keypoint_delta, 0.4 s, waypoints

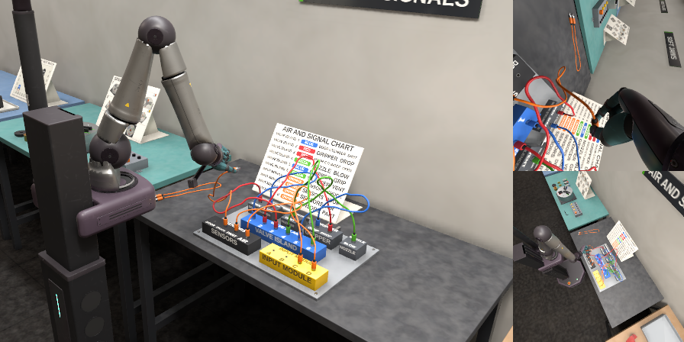R -70 669 1544, 68 58 45, -55 -1 84, 2, tips 15 35 124, 16 59 125, 7 45 63, -11 43 56, -22 42 51. Base. Camera 1726, 1 40 92, 100 -2 0

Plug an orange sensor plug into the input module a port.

R538499475521502410541502408t502514496i503487495m500500500r500500500l500500500 B500500500
